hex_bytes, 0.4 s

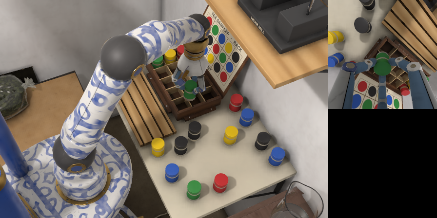R 94 1062 837, -1 100 -1, -57 1 82, 34, tips 0 -24 146, 21 12 146, -23 13 146. Base. Camera 2054, 1 82 57, 100 -1 0

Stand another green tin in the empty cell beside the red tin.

53EBC981E80E7EE740DE1800800800800800800800800800800800800
